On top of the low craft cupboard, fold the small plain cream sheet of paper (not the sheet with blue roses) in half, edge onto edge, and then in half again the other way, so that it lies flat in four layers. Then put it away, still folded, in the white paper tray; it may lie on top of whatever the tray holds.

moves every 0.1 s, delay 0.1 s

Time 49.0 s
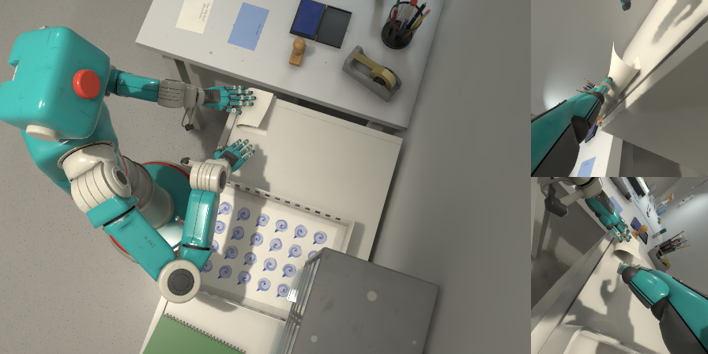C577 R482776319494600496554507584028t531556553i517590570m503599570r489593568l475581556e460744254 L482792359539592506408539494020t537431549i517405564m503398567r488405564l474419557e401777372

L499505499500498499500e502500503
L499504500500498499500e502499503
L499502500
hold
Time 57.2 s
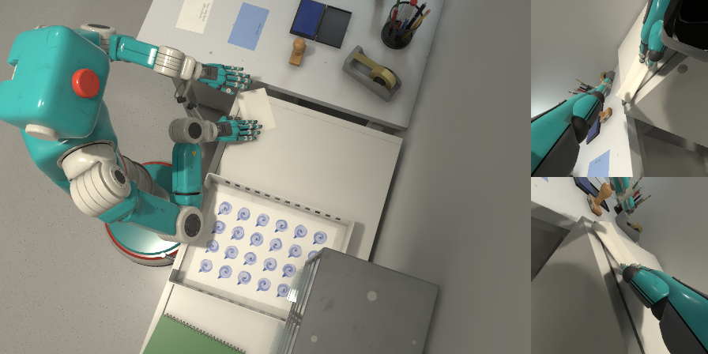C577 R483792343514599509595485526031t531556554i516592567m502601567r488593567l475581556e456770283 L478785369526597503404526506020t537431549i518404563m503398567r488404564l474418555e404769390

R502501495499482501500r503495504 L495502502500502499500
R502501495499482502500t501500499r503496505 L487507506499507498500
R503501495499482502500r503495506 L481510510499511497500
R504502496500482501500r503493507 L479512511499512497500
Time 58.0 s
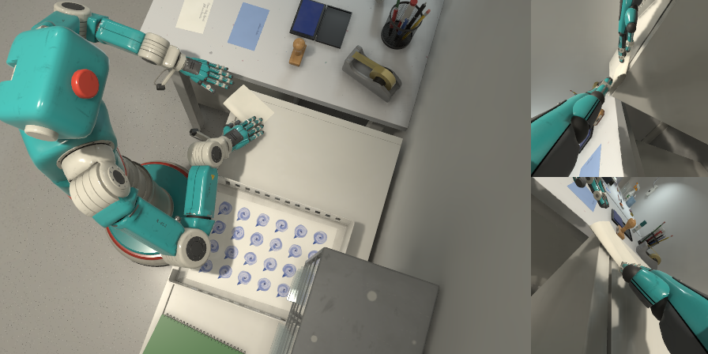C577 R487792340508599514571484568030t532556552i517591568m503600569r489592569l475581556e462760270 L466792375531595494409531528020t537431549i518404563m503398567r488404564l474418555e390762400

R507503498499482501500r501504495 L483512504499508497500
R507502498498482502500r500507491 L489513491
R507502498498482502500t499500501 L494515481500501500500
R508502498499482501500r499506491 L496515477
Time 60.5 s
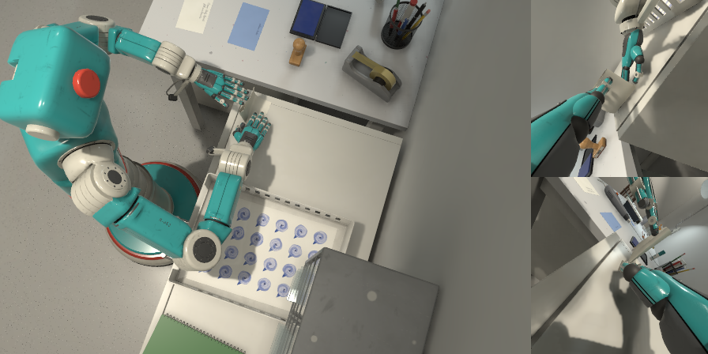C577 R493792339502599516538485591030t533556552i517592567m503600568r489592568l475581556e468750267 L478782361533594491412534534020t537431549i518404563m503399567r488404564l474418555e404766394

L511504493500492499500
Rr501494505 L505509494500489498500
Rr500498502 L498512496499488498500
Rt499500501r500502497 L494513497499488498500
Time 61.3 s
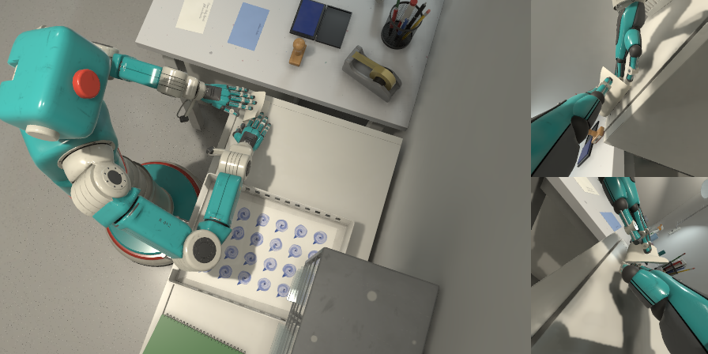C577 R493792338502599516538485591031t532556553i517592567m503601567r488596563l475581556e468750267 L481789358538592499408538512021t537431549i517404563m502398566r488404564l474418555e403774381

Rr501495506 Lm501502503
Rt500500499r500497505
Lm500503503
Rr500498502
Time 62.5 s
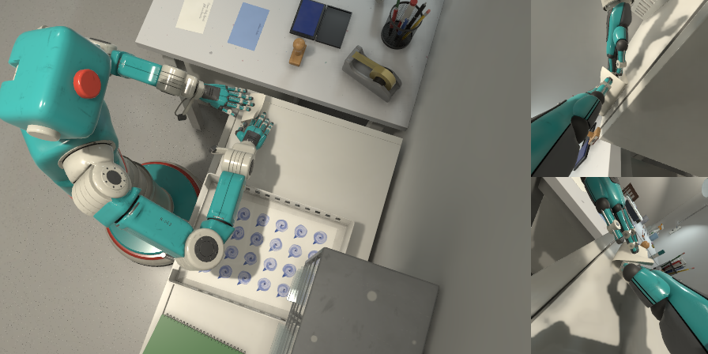C577 R496790339501599515538486591028t533556552i517590569m503599570r490587572l475581556e470749268 L480791358537593497409537517020t537431549i517404563m503399567r488404564l474418555e402773384

R501506500t498500502r498508491 L499502500500500499500
R498506500t497499502r497510489 L499505499500500498500
R498505500r497507493 L499505500
Rt498499501m500498502r500500501 L499503500
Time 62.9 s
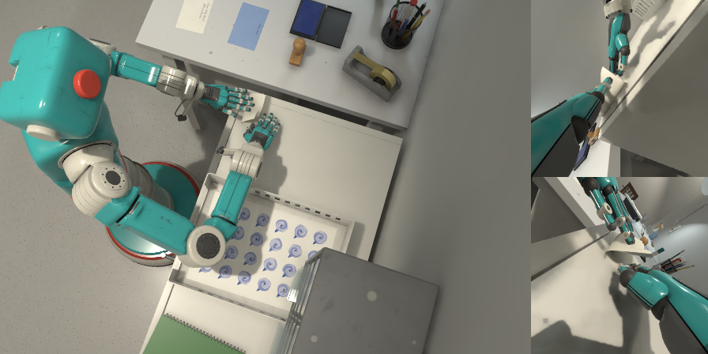C577 R499792338501599515538485591030t531556553i517592567m503600569r488595564l475581556e470749269 L481791358539592497409539517020t537431549i517404563m503399567r488404564l474418555e402774383

R499503501t499500501m501497504r501495506
Rm501495505r502495507
Rm501493507r501497504 Lm501501502
R498502500t501500499m500490508r501496504 Li501501501
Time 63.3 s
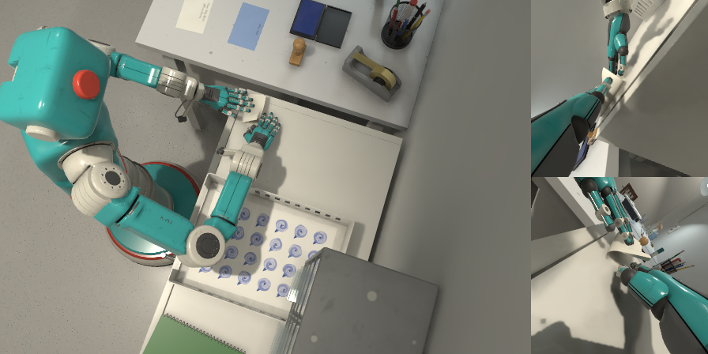C577 R499793338502599516538485591032t530555555i517593566m503601568r488594566l475581556e470749269 L481792358539592497409539517020t537431549i517404562m503399567r488404564l474418555e402774383

Rm500489508r501494505 L498502501499501499500
Rm499489508r502494504 L496504501499502498500
Rm499488509r502493505 L496505501499502497500i500503501m500501501
Rm499489509r502492505 L498505500499502496500i500503502m500501501
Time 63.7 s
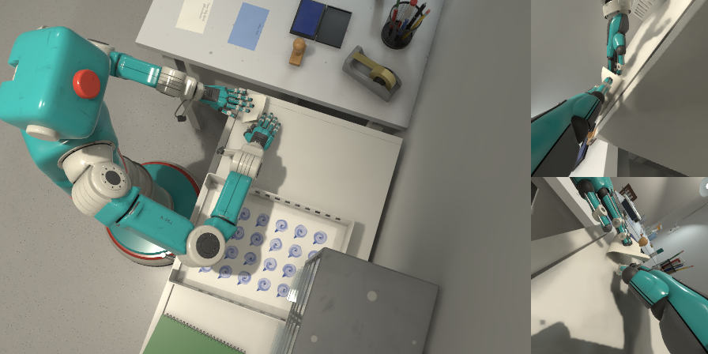C577 R499792339502599516538484591030t530555554i517592567m503598569r489592567l475581556e470749269 L480793358540591495410540517020t537431549i518404563m503398567r488404564l474418555e401774383

Rt501501499m499489509r502493506
Rm499490509r501494506 L499502500i500503503m500502503
Rm500491509r501495506 L499501500
Rm500492508r501495505 Li500503504
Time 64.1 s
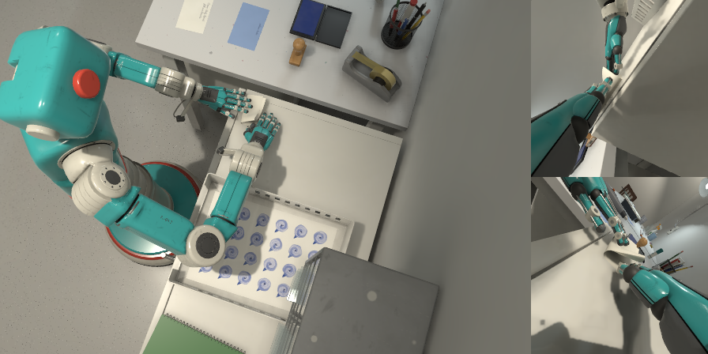C577 R499792339502599516538484591029t531556553i517592568m503598570r489591568l475581556e470749269 L480794358544590494412544519020t537431549i518406563m503398567r488404564l474418555e399774384

Rr500496504
Rt500500501 Li500503504
Rm500491507r499496503 Li500502503
Rm500495504 Lm500502501
Rm500499500r499498501
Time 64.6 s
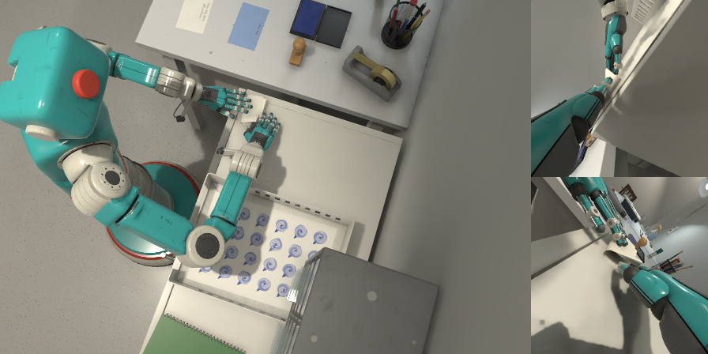C577 R499792339502599517538484591029t532556553i517592568m503599570r489592568l475581556e470749269 L480794358544590494412544519019t537431549i518406564m503399568r488404564l474418555e399774384

Rt500500499m500498500r499498500 L501501499500500499500i500502502m500501500
R498501499 L502502499500500498500
R499495498t499499500m500496503r500496502
R500489494m500495505r500496504 Lm499501501
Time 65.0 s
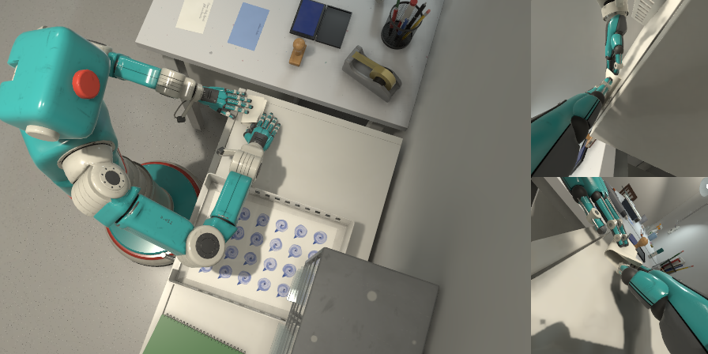C577 R499792338502599516538485591030t531556553i517593567m503599568r489592567l475581556e470749269 L481795358545589494413545519019t537431549i518406564m503399567r488404564l474418555e399774383

R499485487t500500501m500497504r501498503 L499500500
R497485485t501500500m500501500r500502500 Lm500500501
R497491490m500503498 L501501499i500501502
Rr500502498 L503502499m500499500
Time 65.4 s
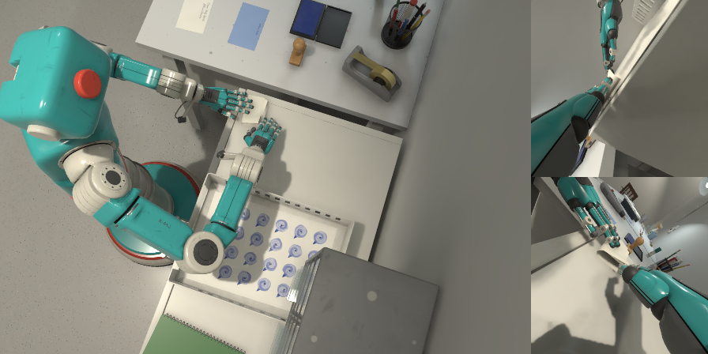C577 R499787334501599515538486591027t531556554i517590569m503596572r489590570l475581556e470745265 L481795358545589494413546519019t537431549i518406564m503399568r488404564l474418555e399774383

L503503499r500501501
Rt499500500 L502503499i500501501
L501504500m500499499
R498499500t499500501 L501505500500500501500
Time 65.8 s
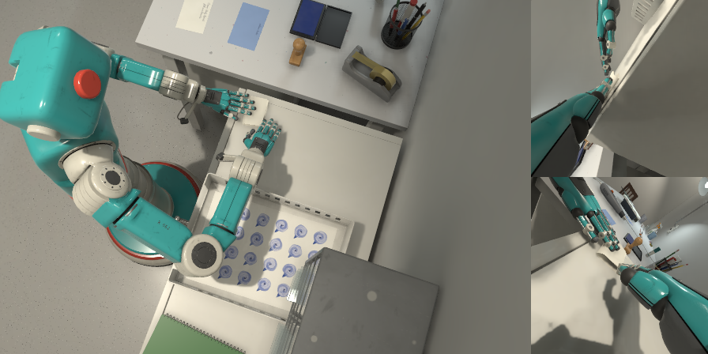C577 R499787333501599515538486591028t532556553i517590570m503598570r489592568l475581556e470745264 L482796358545589494413546519020t537431549i518405564m503398567r488404564l474418555e401774382

Rt499500501 L499505500500500503500r500501501
L498504500501500503500i500501500
L498503501501500503500i501501500
Li501502501
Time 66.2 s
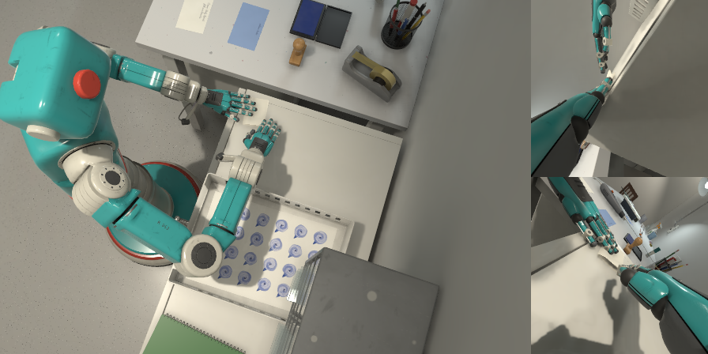C577 R499787333501599515538486591028t530556554i517590570m503598570r489592568l475581556e469745264 L483798357544590494412544519021t537431549i517404562m503397566r488403563l474418555e401774382

Li501502502r501502502
Li501503502r501503503
Lt500500501i501503501m500501501
R498497499497497500500 Li501502501m500502501
R496495497494493501500 L499502500i501502501m500502502r501503504
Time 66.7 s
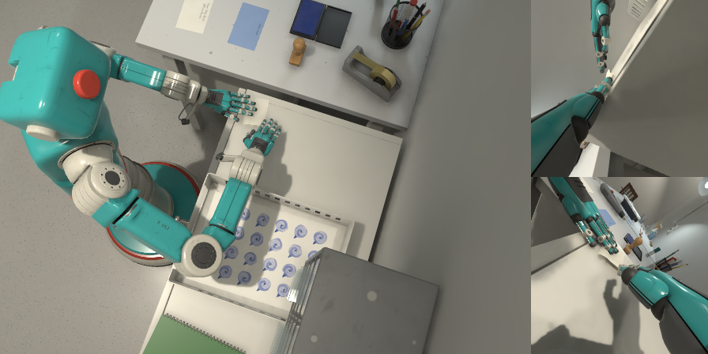C577 R499787333501599514538486591028t530556554i517590570m503598570r489592568l475581556e470745264 L482798358543590494412543519021t537431549i518403561m503397565r488403563l474418555e402774382

R494493496491490502500t501500500 Lt501501501i501503502m500504503
R494493495490489502500 Lt500501501i501504504m500504504r500504505
R494493495491489502500 Li501504505
R495493496491490502500t500500499 Lm500505505r500505505
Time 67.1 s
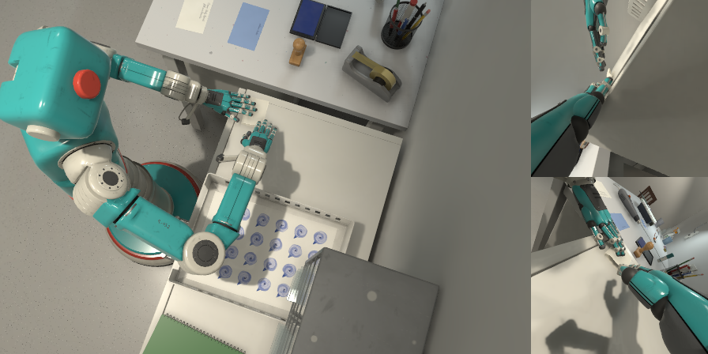C577 R497784331498600502525499597028t531556554i517590570m503598570r489592568l475581556e471743265 L483798358543590494412543519021t537431549i518404560m503398565r489403563l474418555e402774382

R497499501493493501500 Lt499500501i501504505m500505506
R499508508 Lt500500501i501503504m500505506r500505505
R500512509 Li501503505m500505506
R500510505 Li501504505m500504505
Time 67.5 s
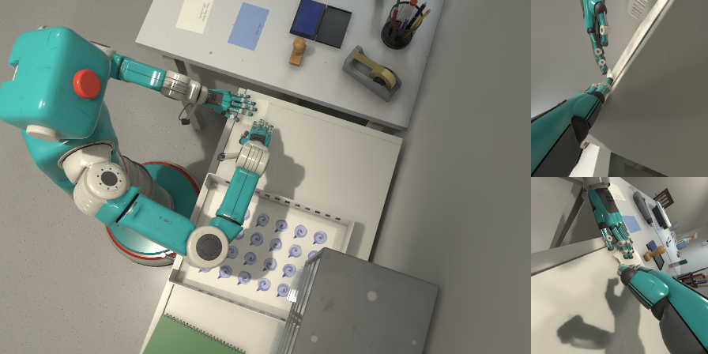C577 R496786332496600494517507598028t531556553i517590570m503598570r489592568l475581556e473743268 L483797358543590494412543519020t537432549i518404562m503398566r489404563l474418555e402774382

R499507501t500500501 Li500505506r500505505
R499507500 Lt501500500m500505505
R499505500 Li500505506
Li501506506m501505505r500505505
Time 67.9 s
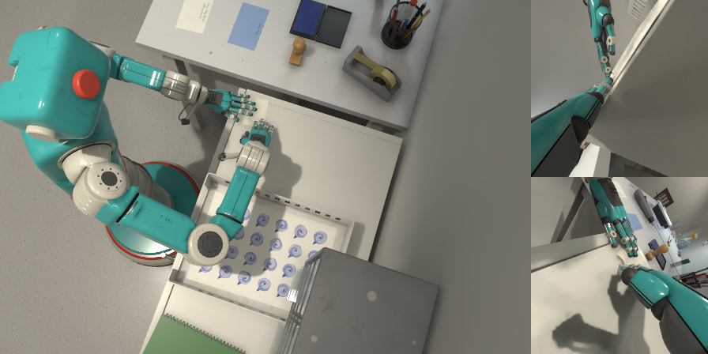C577 R496788332497600495517506598030t531556554i517591569m503600569r489592568l475581556e473744270 L482797357543590494412543519020t537432549i517404563m502399567r488405564l474418555e402774382

Rt500500499 Lt499500500i501506506
R499502501 Lt500500499i501506506m501505506r501504505
Rt501500499 Lt499500500m501505506
hold
L498501501i501506507m502505506
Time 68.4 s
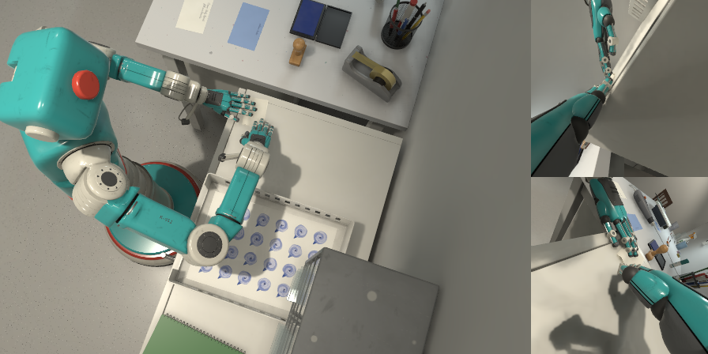C577 R496789332497600495517505598030t531556553i517591569m503600568r489592568l475581556e473745270 L482797357543590494412544519020t537432549i518405563m502398567r488404564l474418555e402774382

L496494501
L490486504
L477480513500500501500m501503503
R494501501498501500500 L468477521499501499500i500502502m500499499r500501501
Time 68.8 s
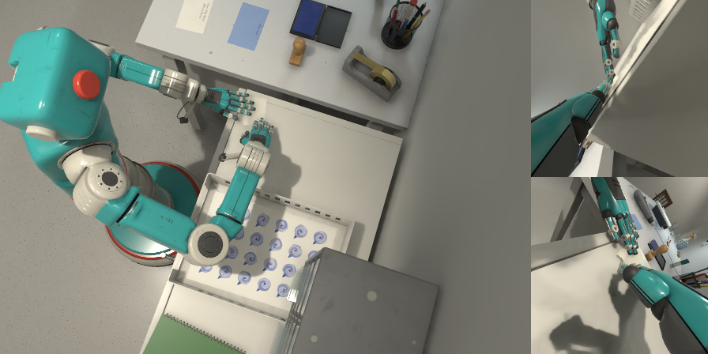C577 R497789333497600495517505598030t531556553i517591568m504601567r489592568l475581556e473745270 L481795358542590494411543519017t536432549i518408568m504402572r489407568l474418555e401774383

R482501504498504500500 L468475523497506495500i499497497m499497497r500498497
R471501506499507501500 L473473522496510491500i499495495m499496496r500497496
R466501507499509501500 L475472521495511489500i499495495m499497497r500496496
R465501507499509500500 L478475518496510490500i500497496m500498497
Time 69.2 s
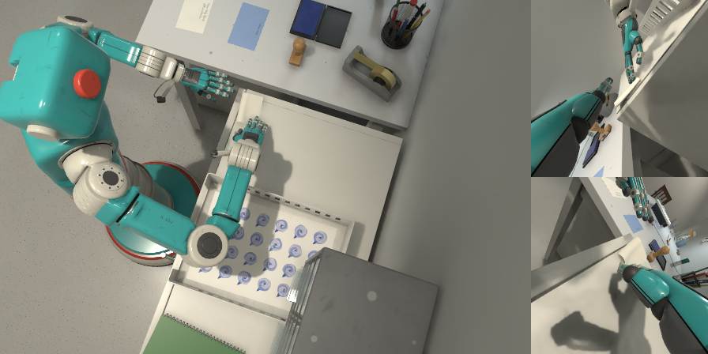C577 R491789334496600495522506597031t532556553i516592568m502601567r489592568l475581556e472745268 L469785367547587488416549524018t536432549i518408567m503401570r489407567l474418555e388766396

R464501508499509500500t501501499 L487485510497506494500
R469501507499508501500
R481501504499505501500 Li500499499r499499499
hold
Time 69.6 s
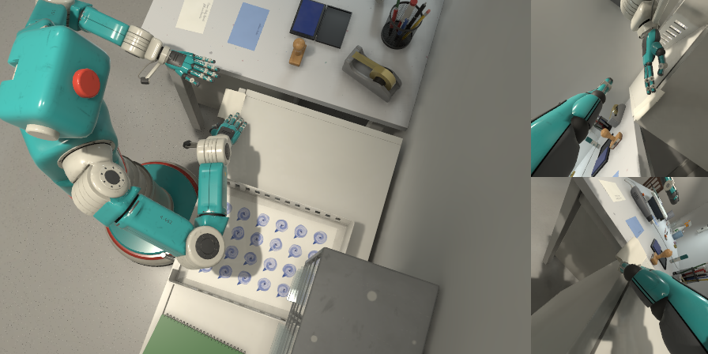C577 R477789337495600495534506594030t532556552i516591568m503601567r489592568l475581556e470749268 L464778371554582480424558529018t536432549i518406565m503401570r489404564l474418555e382756404

hold
Rr501500502 Li500499498
Rr501498503
Rr502497503
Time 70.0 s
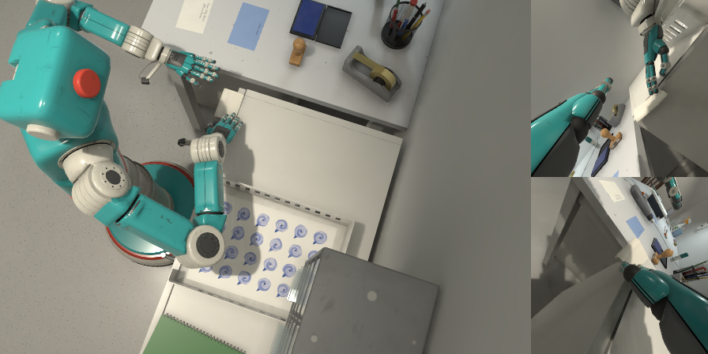C577 R476789337495600495535506593029t533557552i516591569m503600568r489593568l475581556e470749269 L464778371554582480423558529019t536432549i518405564m503401570r488403563l474418555e382756404

Rr502497503 Li500499499
L499501499i500499499
hold
Rr501497502 Li500499498
Rr501497501
Rr500499499
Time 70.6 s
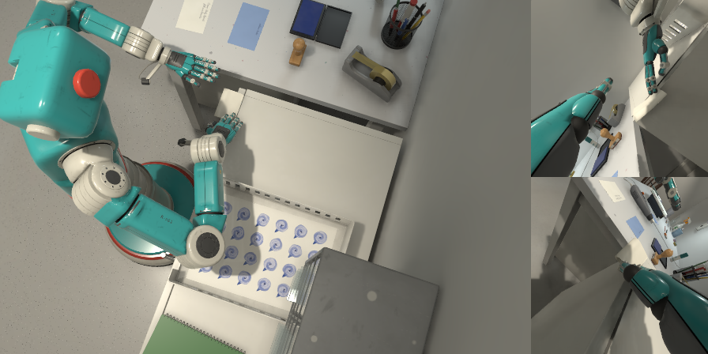C577 R476789337495600495535506593029t533557552i517591569m503600568r489592568l475581556e470749269 L464778371554582480423558529019t536432549i518405564m503400569r488403563l474418555e382756404

Rr500498500 Li500499499
Rr500499501 Lt504502501i499501500m500499499
Rr499500502 Lt514516510i497507507m499519512r501509508l500502502
Rr499498504 Lt513535522i494517514m499552511r502539517l502519513
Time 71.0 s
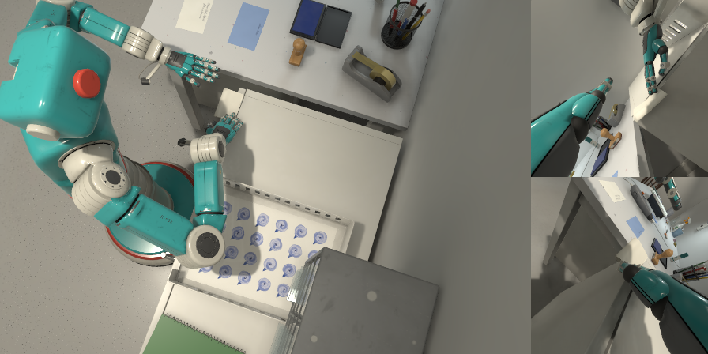C577 R476789337495600495535506593029t533557552i516591569m503600568r489591567l475581556e470749269 L464778371554582480423558529019t537432549i517405564m503400569r488403563l474418555e382756404

Rr499497504 Lt496553530i494521515m501568488r504564500l508546508
Rr499498502 Lt466561525i495519511m502552468r505559473l512553487
Lt462547513l509538474
Rr500499500 Lt473528502i499505502
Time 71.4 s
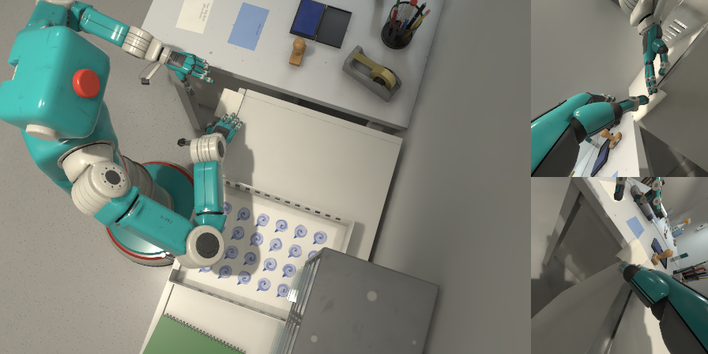C577 R476789337495600495535506593029t533557552i517590569m503600569r489592569l475581556e470749269 L464778371554582480423558529024t540480579i511426580m503467565r491465568l480461565e382756404

Rr500501498 Ll503501490
Rt499499500r500502496 Lt494501499i500503501r500500496l501499495
Rt499499501r501501497 L502503496500500497500t496487500i500512501
Rr501500499 L507509492498500494500
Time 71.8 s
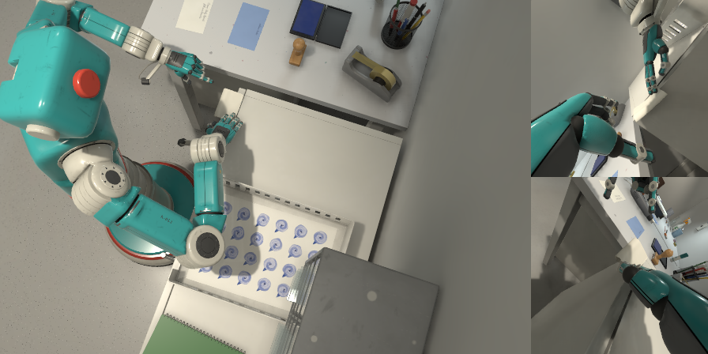C577 R476789337495600495535506593029t533557552i517590569m503600568r489593567l475581556e470749269 L464778371554582480423558529046t513507582i510431582m504472550r494474546l486475541e382756404

Rr500499502 L510512488497500492500t499487500i500512500
L511513487496499491500t500496500i500503500
L512513488496499491500t501484498i502516498m500500499r500500499l500500499
Rt500501499 L512513489497499491500t500499500i500505500r499500500l500501500
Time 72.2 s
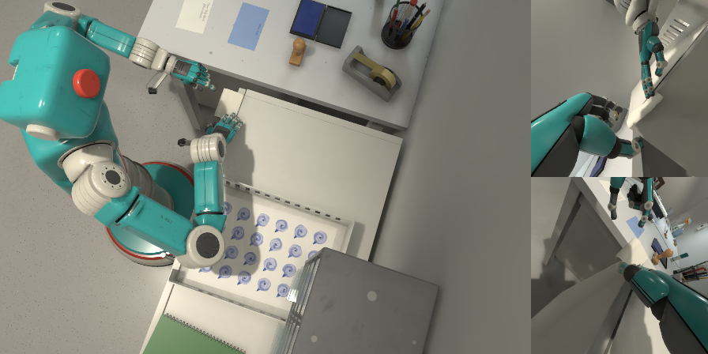C577 R476789337495600495535506593030t532556553i517591569m503600568r489593567l475581556e470749269 L468783367562575477430566526024t510492582i510444583m504472550r494473543l486474539e384763398

Rr500499501 L512510491498499493500t500499500
Rr500499502 L512505492r500500501l500500501
Rr500498502 L512501494
Rr500498503 L512500495
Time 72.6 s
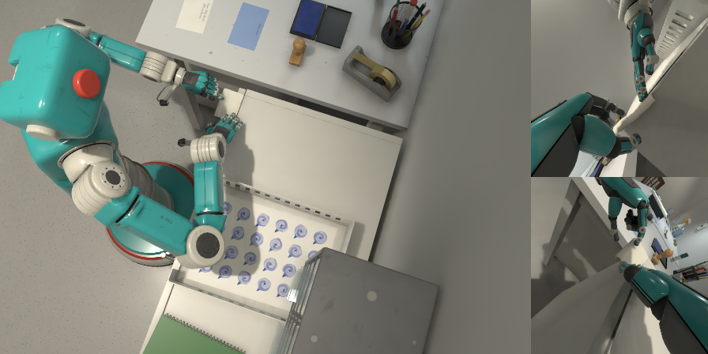C577 R476789337495600495535506593029t532556552i517591569m503600568r489593567l475581556e470749269 L474787363569568476436573523018t510489582i510450583m504472549r493474543l486475539e389769392

Rt500499501r500497503 L513500495
L513500495
Rr500499500 L509500496
Rr499502497
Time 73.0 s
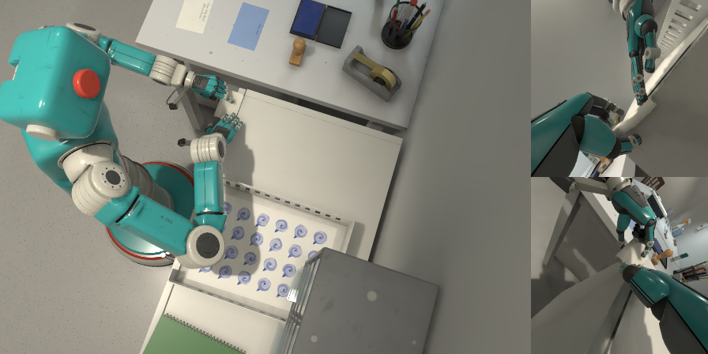C577 R476789337495600495535506593029t532556553i517591569m503600568r489592568l475581556e470749269 L480787361569568476436573523019t510489582i510450583m504472549r494473544l486474540e394770391

Rt500500499r499504494
Rr499501496
Rr500499500
Rr501498503
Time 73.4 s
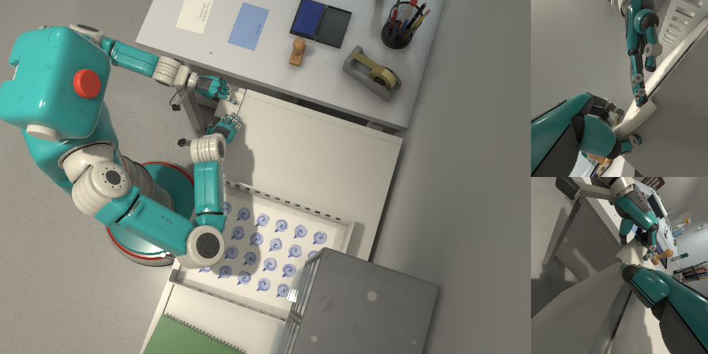C577 R476789337495600495535506593030t532556552i517591569m503600568r488595564l475581556e470749269 L481787361569568476436573523019t510489582i510450583m504472549r494473544l486474540e395770390

Rt500500501r501499502l499501499 Lt500497500i500503500
Rt501500500 Lt500495500i500505500
Rr500499501 Lt500495500i500505500
Rt502500500r500499501l500501499 Lt500495500i500506500
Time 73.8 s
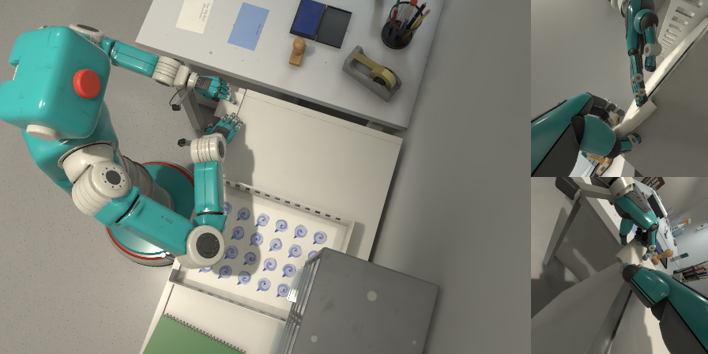C577 R476789337495600495535506593030t532556553i517591569m503600568r489593566l474582556e470749269 L481787361569568476436573523016t510487582i510452583m504472549r494473544l486474540e395770390

Lt500496500i500506500
Rr500499501l500501499 Lt500496500i501506500
Lt500496500i501506500
Rr500499501l500501499 Lt500496500i501506500
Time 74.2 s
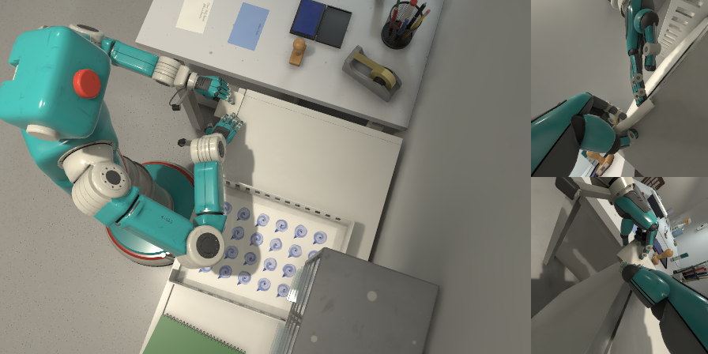C577 R476789337495600495535506593030t534556553i517591569m503600568r489592567l474583555e470749269 L481787361569568476436573523007t510482582i510459583m504472549r494473544l486474540e395770390

Rt499501499 Lt500495500i501506500
Lt500495500i501506499
Rr499499501 Lt500494500i501507499
Rt500500499 Lt500494500i501507498
